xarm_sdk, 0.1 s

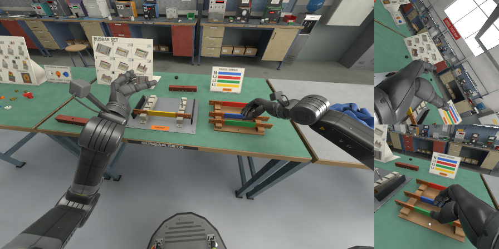R 517 -295 88, 18 48 -86, 98 -18 11, 17, tips 15 31 125, 21 63 125, 4 63 125, -13 63 122, -28 65 109. L 515 117 279, 74 -67 8, -67 -74 6, 96, tips 15 12 123, 21 -106 124, 4 -106 125, -13 -107 122, -28 -104 102. Base. Camera 118 -7 479, 67 -4 -74, -6 -100 0
right.set_servo_cartesian([516.6, -295.1, 87.8, 172.9, -30.1, 83.1])
right.set_gripper_position(147)
right.move_thumb(15.4, 31.2, 124.7)
right.move_index(20.8, 62.6, 125.4)
right.move_middle(3.7, 62.8, 124.9)
right.move_ring(-12.6, 63.0, 121.6)
right.move_little(-28.0, 64.5, 108.7)
left.set_servo_cartesian([514.6, 116.7, 279.5, 35.2, -84.4, 102.6])
left.set_gripper_position(850)
left.move_thumb(15.0, 12.0, 123.1)
left.move_index(21.1, -105.6, 124.2)
left.move_middle(4.0, -106.2, 125.3)
left.move_ring(-12.6, -106.9, 121.5)
left.move_little(-28.1, -104.4, 102.2)
base.move(0.0, 0.0, 0.0)

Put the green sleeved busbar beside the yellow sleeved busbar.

right.set_servo_cartesian([516.5, -294.7, 83.7, 172.9, -30.1, 83.1])
right.move_thumb(15.3, 31.2, 124.7)
right.move_middle(3.7, 62.5, 125.6)
right.move_ring(-12.6, 62.9, 121.6)
right.move_little(-27.9, 64.5, 108.8)
left.set_servo_cartesian([514.4, 116.7, 279.5, 35.0, -84.4, 102.9])
base.move(0.1, 0.1, 0.0)
